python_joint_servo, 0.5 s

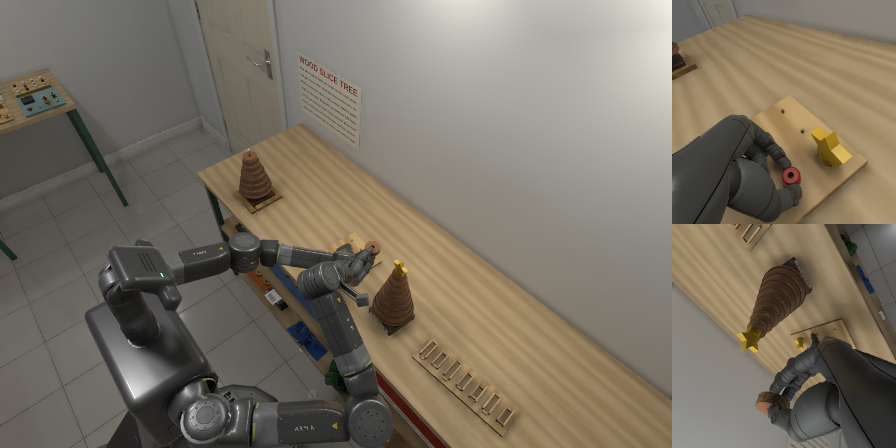R joints 88 39 -54 116 56 -91 -130, 553 -136 384, 97 26 0, 0 0 -100, 8, tips 15 34 124, 24 56 125, 6 58 125, -11 43 56, -22 41 51. L joints 77 -4 -86 40 32 -81 130, 691 51 27, 38 -14 -91, -34 -94 0, 9, tips 16 -29 124, 16 -62 125, 6 -44 65, -9 -41 59, -21 -40 53. Torso joints 265. Base. Camera 72 -585 1253, 42 51 -75, 77 -64 0
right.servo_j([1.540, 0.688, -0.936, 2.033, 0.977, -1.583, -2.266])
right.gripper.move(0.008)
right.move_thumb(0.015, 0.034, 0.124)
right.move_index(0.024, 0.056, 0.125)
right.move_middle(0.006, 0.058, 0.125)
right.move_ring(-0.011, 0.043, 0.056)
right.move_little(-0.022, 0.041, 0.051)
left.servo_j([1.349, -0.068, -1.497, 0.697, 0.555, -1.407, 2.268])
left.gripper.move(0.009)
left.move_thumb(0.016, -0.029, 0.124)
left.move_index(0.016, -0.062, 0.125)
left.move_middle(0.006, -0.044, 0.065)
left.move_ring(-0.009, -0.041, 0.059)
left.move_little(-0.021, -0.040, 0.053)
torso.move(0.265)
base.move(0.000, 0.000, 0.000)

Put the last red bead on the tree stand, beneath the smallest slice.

right.servo_j([1.540, 0.690, -0.935, 2.036, 0.978, -1.584, -2.264])
right.gripper.move(0.000)
right.move_thumb(0.018, 0.048, 0.120)
right.move_index(0.022, 0.045, 0.121)
right.move_middle(0.006, 0.053, 0.123)
right.move_ring(-0.011, 0.043, 0.055)
right.move_little(-0.022, 0.041, 0.050)
left.servo_j([1.378, -0.046, -1.477, 0.751, 0.561, -1.459, 2.256])
left.gripper.move(0.000)
left.move_thumb(0.016, -0.034, 0.123)
left.move_index(0.016, -0.059, 0.123)
left.move_middle(0.006, -0.045, 0.065)
left.move_ring(-0.010, -0.042, 0.058)
left.move_little(-0.021, -0.041, 0.052)
